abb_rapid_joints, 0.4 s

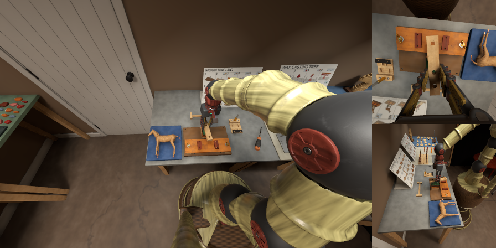R joints -9 -11 28 114 0 49 -1, 428 68 162, 0 1 -100, -17 99 1, 29. Torso joints 177. Base. Head 0 58. Camera 42 192 803, 52 0 -85, 0 -100 0
MoveAbsJ [-9.4,-11.2,28.1,113.9,0.5,49.0,-0.6], vmax, fine, tool0;
g_MoveTo 29.1;
Set_torso [177.1];
Set_base [0.0,0.0,0.0];
Set_head [-0.2,58.4];

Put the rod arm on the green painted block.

MoveAbsJ [-8.3,-11.3,29.6,115.8,0.0,45.9,6.4], vmax, fine, tool0;
g_MoveTo 19.9;
Set_torso [179.0];
Set_base [0.0,0.1,0.0];
